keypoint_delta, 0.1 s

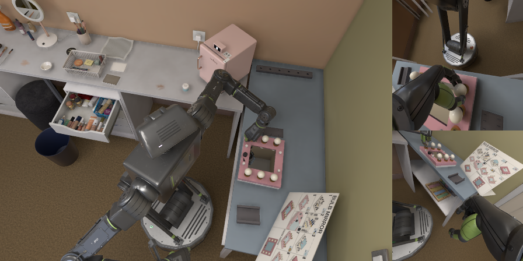R -69 1321 134, -4 96 27, 96 -3 28, 26, tips 15 18 124, 15 75 126, 6 43 74, -10 40 66, -21 39 59. L 318 1353 731, 31 93 19, 80 -37 48, 29, tips 16 -25 124, 24 -68 125, 6 -68 125, -9 -41 58, -21 -40 52. Base. Camera 1441, 0 87 49, 100 0 0

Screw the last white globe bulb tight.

R500500500504500501496500499t500500500i500500500m500500500r500500500l499500500 L493500522503507439518496482t501483496i499506499m500506498r499499499l500499499 B500500500
